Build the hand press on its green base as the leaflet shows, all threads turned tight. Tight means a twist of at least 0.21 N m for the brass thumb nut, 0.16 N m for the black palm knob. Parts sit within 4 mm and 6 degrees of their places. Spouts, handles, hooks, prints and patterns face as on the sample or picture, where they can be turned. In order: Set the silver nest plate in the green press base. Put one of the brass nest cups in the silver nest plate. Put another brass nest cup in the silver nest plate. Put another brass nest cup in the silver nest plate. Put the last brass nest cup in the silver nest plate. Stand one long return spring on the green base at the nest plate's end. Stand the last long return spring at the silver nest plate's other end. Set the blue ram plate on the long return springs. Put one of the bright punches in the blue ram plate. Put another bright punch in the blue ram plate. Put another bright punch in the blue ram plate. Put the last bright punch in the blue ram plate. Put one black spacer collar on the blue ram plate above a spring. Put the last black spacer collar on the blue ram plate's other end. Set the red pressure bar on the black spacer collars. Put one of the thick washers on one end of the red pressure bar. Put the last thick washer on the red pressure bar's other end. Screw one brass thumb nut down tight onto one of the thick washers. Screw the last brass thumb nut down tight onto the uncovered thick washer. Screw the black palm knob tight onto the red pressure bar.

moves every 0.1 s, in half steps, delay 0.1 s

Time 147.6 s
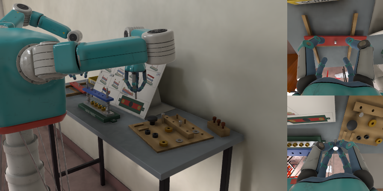C519 R485591540500600500487500401009t500490623i512500623m500513623r489500623e511536472 L411607646500600500598500478071t500542624i542500623m500458623r458500624e344524644

R411488555
R411488555
R413486557
R411486557
R413488555
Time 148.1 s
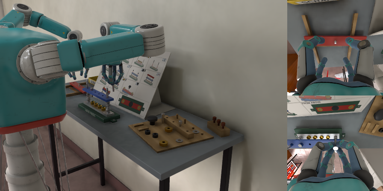C519 R461588556500600500487500401009t500490623i512500623m500513623r489500623e502535497 L411607646500600500598500478071t500542624i542500623m500458623r458500624e344524644

R422494551
R435502543
R456508527
R476512513
hold
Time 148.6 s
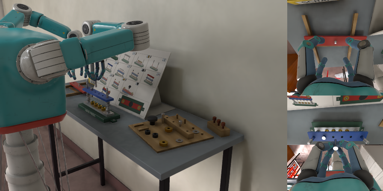C519 R446589566500600500487500401009t500490623i512500623m500513623r489500623e493535511 L411607646500600500598500478071t500542624i542500623m500458623r458500624e344524644

hold
R500498498
hold
hold
R500506500
R500516502
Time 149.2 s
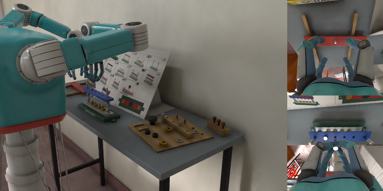C519 R446591566500600500487500401009t500490623i512500623m500513623r489500623e493536511 L411607646500600500598500478071t500542624i542500623m500458623r458500624e344524644

R498516500
R498512500
R500512498
R500512498
R500516500
